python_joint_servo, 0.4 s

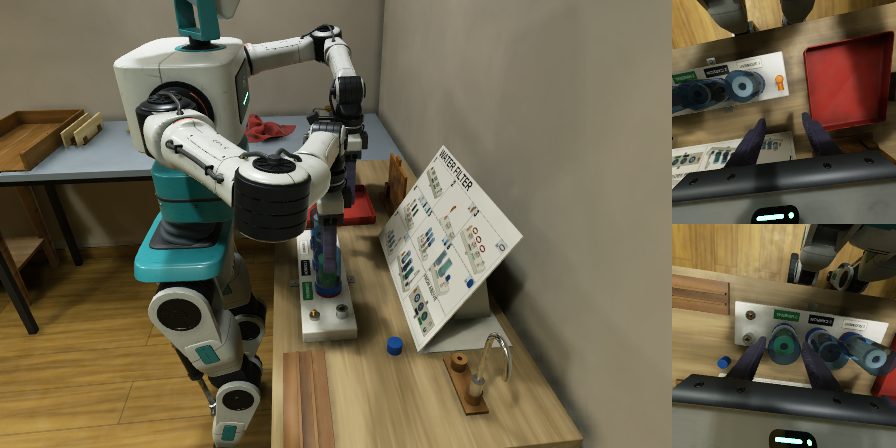R joints 90 59 -99 136 -96 84 -104, 311 -211 121, 0 0 -100, -2 100 0, 66. L joints 99 18 -101 108 -85 80 -92, 379 25 148, 1 0 -100, 1 100 0, 66. Torso joints 393. Base. Camera 260 -941 648, 8 85 -52, 100 -9 0
right.servo_j([1.568, 1.034, -1.723, 2.372, -1.679, 1.465, -1.813])
right.gripper.move(0.066)
left.servo_j([1.727, 0.313, -1.768, 1.876, -1.481, 1.389, -1.609])
left.gripper.move(0.066)
torso.move(0.393)
base.move(0.000, 0.000, 0.000)

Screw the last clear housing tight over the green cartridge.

right.servo_j([1.568, 1.034, -1.723, 2.373, -1.679, 1.465, -1.811])
right.gripper.move(0.048)
